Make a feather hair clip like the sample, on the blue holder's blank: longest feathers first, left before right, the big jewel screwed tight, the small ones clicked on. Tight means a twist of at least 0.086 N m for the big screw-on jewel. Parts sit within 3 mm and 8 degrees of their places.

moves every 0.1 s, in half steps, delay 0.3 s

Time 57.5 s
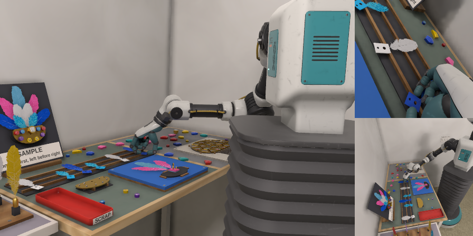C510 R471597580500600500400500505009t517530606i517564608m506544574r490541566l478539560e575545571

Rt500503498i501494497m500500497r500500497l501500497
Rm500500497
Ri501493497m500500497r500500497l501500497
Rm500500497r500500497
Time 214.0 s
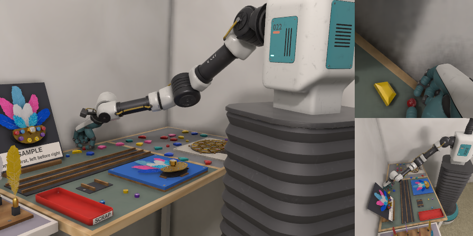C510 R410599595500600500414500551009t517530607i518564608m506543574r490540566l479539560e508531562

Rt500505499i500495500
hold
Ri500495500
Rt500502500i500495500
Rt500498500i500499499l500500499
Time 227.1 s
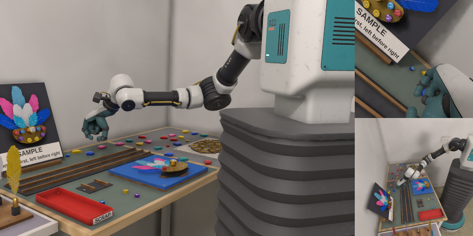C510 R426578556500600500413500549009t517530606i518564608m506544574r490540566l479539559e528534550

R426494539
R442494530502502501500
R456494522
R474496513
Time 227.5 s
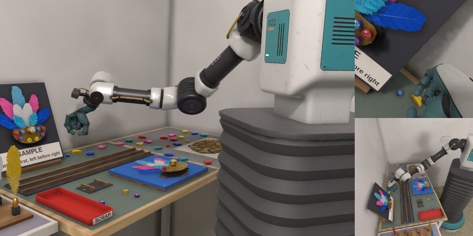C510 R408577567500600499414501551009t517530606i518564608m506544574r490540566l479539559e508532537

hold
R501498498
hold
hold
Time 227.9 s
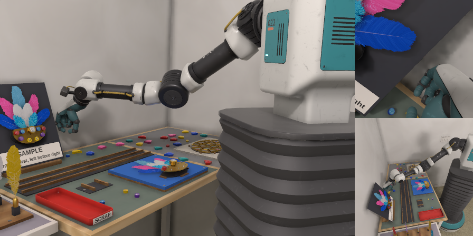C510 R401577570500600499414500551009t517530606i518564608m506544574r490540566l479539559e499527532

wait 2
R505494498
R507492499
R507492499
hold
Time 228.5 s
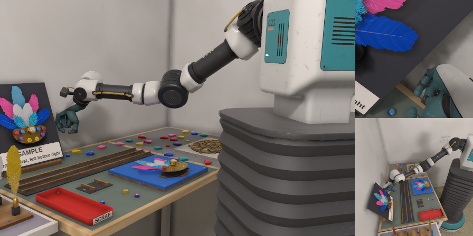C510 R401577570500600500414500551009t517530606i518564608m506544574r490540566l479539559e499528532

hold
hold
R504500497
R504512497e496512498
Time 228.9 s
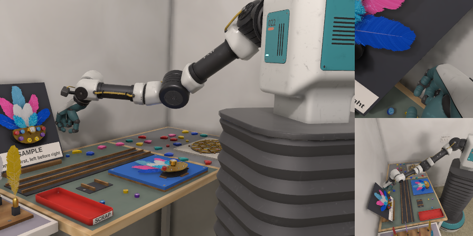C510 R401577570500600500414500551009t517530606i518564608m506544574r490540566l479539559e499528532

R504528497501500498500e496530500
R504546497e497548501
R503552499e496552503
R502548501e500550504
R503542499e500548504
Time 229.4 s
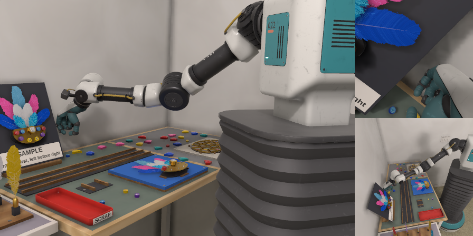C510 R402582570501600500414500551009t517530606i518564608m506544574r490540566l479539559e499534532

R504532497e501546507
R504518497e502542513
R503502499499500502500
hold
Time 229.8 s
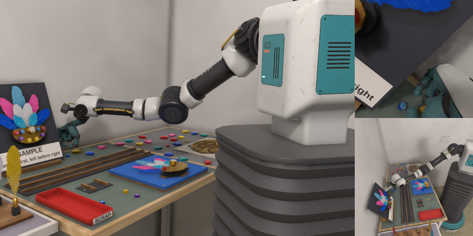C510 R401593570501600500414501551009t517530606i518564608m506544574r490540566l479539559e500544533

hold
hold
hold
R502510496
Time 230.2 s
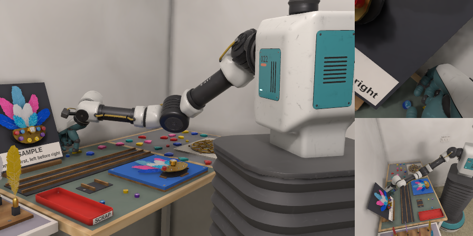C510 R401594570500600500414500551009t517530606i518564608m506544574r490540566l479539559e500547535

R501522494
R501524494
R502518496502500501500
R503508499
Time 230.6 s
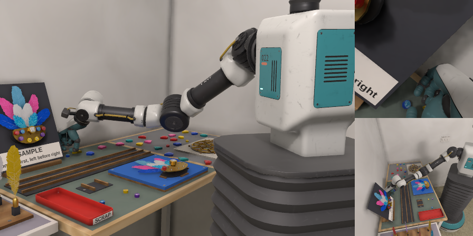C510 R401596570500600500414500551009t517530606i518564608m506544574r490540566l479539559e500548533

hold
hold
hold
hold
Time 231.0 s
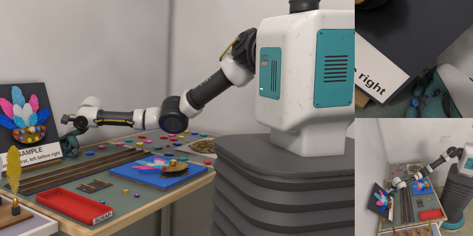C510 R401600570500600500414500551009t517530606i518564607m506544574r490540566l479539559e500548532

R503500499
Ri500500501
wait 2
Rt500505501i500496501
hold
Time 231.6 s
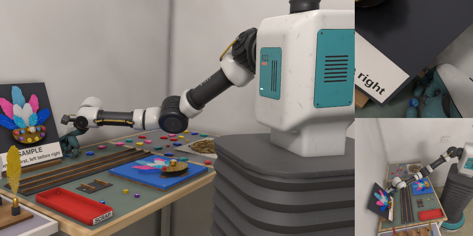C510 R401600570500600501414499551009t517529606i518564607m506544574r490540566l479539559e499548532

Rt500504500i500495500
Rt500502500i501495500
Rt500498499i500499499
Rt500500499i500498499m500500498r500500499l500500499
Rt500502498m500500497r500500497l500500497
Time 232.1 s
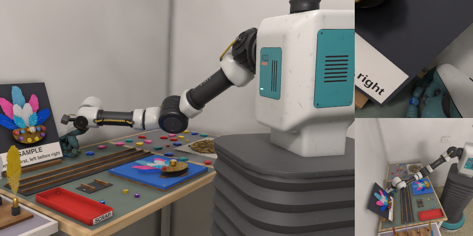C510 R401600570500600501414499551003t517534607i518560608m506544574r490540566l479539559e499548532

Ri501497500m500500497
Rt501503499m500500497r500500497l501500497
Ri501496499m500500497r500500497
Ri500496499m500500497r500500497l500501498
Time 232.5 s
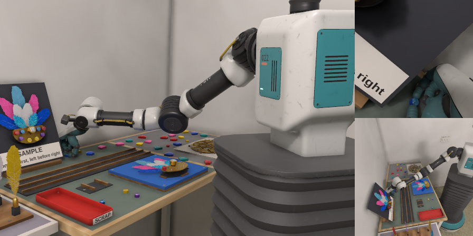C510 R401600570500600501414499551003t517534606i518559607m506544572r490540564l479539557e499548532

Rt500503499m500500497r500500497l500500498
Rm500500497r500501498l500501498
R505498498
R505490498m500501498r499501499l500501499e496490498
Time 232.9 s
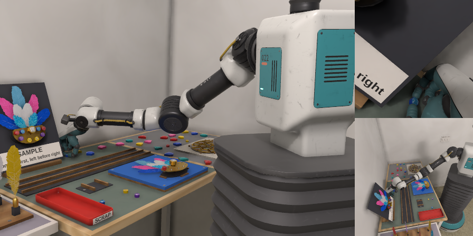C510 R401600570500600501414499551002t518534606i519558607m506544568r491540560l479540555e499548532

R504478497e496474495
R501460498e492456493
R502446496r500501499l500500499e494448494
R504438497e496446498
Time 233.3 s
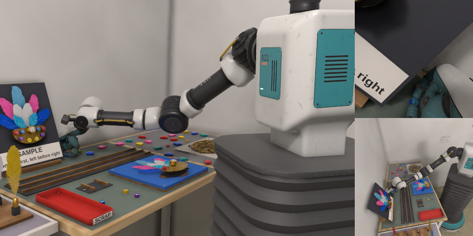C510 R401599570500600500414500551003t518534606i518558608m506544565r490541559l479541553e499547532

R505444498e495448497
R504452500e494448494
R504458497e493448492
R504456497e493448492
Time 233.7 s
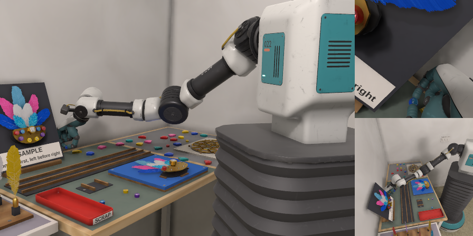C510 R401588570500600500414499551003t518534606i518558608m506545565r490542558l478541552e499536532

R504454497e494446494
R503452499e494446494
R504454497e494448494
R504454497e496448495
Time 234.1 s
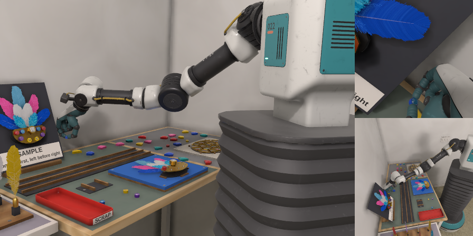C510 R401579570500600500414500551003t518534606i518558608m506545565r490542558l478541552e499526531

R504454497e496448495
R504460497e492448493
R504474497e492458493
R505488498
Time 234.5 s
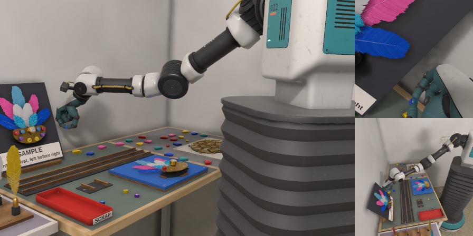C510 R401570570500600500414500551003t518534606i518558608m506545565r490542558l478541552e498516530

hold
hold
hold
hold
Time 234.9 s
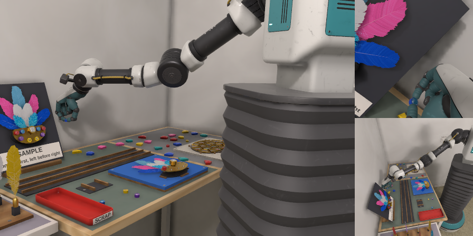C510 R401567570500600500414500551003t518534606i518558608m506545565r490542558l478541552e498511529

R506492497
R527496485t500502500i501496498r500501500
R552502472l500500501
R577508460500498500500i501497498m500499501r500500501
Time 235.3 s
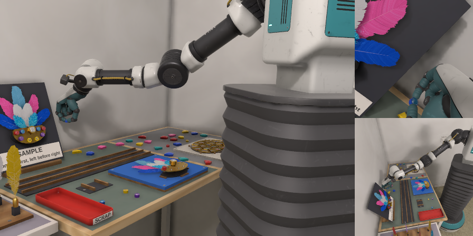C510 R401567570500600500414500551003t518534606i518558608m506545565r490542558l478541552e498512529

R587508454t500502499l501500501
R595512447498496499500m500500502l501500501
R596512446i500498499r500500501
R596514446m500500501
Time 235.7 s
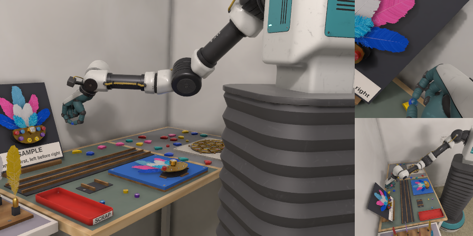C510 R412568564500600501414499551003t518533607i519558607m506544565r490542558l478541553e517521539

R595512447500498500500
R595514447498496499500l500499501
R595512447m500500501r500499501
R596514446498498499500
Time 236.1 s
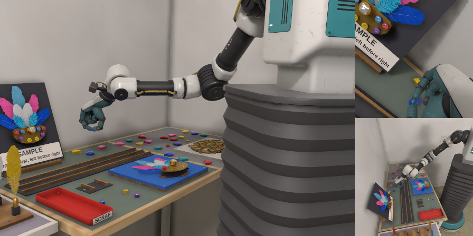C510 R432572554500600501413499549003t518533607i519558608m506544567r490542559l479541554e537522549

R593514446500498500500
R593514446500496500500
R592514448
R593514446499496497500
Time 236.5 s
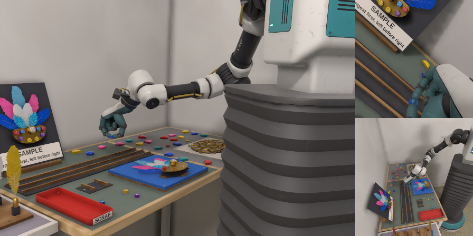C510 R452575543499600500412499548003t518533607i518558608m506544568r490541560l478540554e553519555

R592514445
R591514447
R588514448500498500500
R578514454
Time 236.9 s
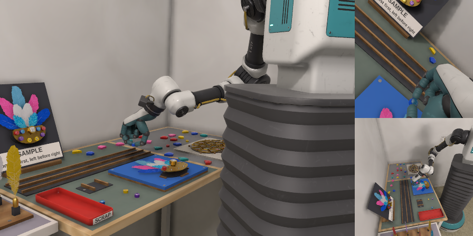C510 R471578532500600500411499545003t518533607i518558608m506544568r490541560l478540554e570521551

R565512461498498499500
R549512470
R535514478
R518510487501498498500
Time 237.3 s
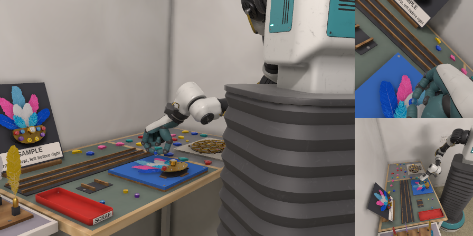C510 R489581523499600500410499545003t518533607i518558608m506544568r490541560l478540554e589525537

R506502494
hold
hold
hold
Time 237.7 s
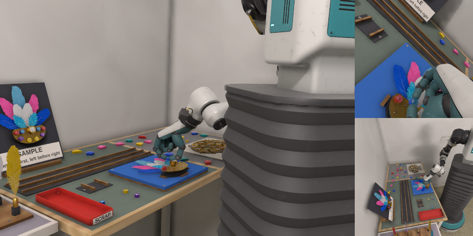C510 R496584519500600500410500543003t518533607i518558608m506544568r490541560l478540554e594526531

hold
R496498495
R494498494
hold
hold
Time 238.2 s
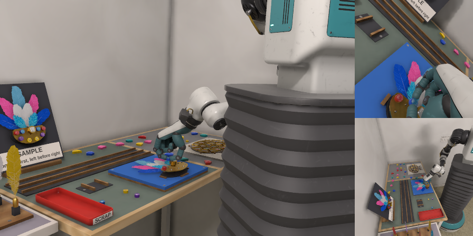C510 R496584519500600500410500543003t518533607i518558608m506544568r490541560l478540554e594526531

hold
R500508500
R502516501499500502500
R502520501
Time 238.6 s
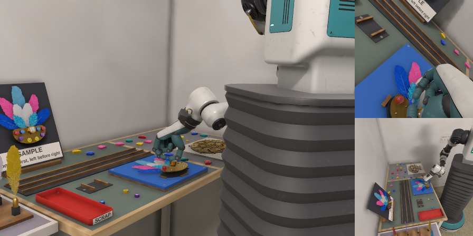C510 R495584519500600500410500543003t518533607i518558608m506544568r490541560l478540554e594526531

R500518500
R498516499
R497510496
R497504496
